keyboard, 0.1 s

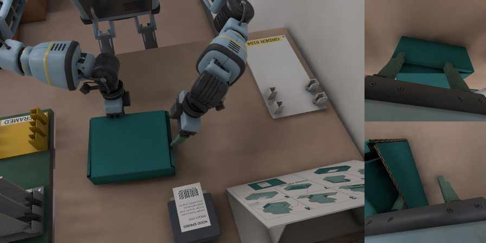R -202 773 444, 3 98 -22, -10 22 97, 54. L -25 710 379, -42 91 -4, 7 -1 -100, 85. Base. Camera 799, 0 87 50, 100 0 0

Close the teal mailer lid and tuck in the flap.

R> s1 k1 L> x1
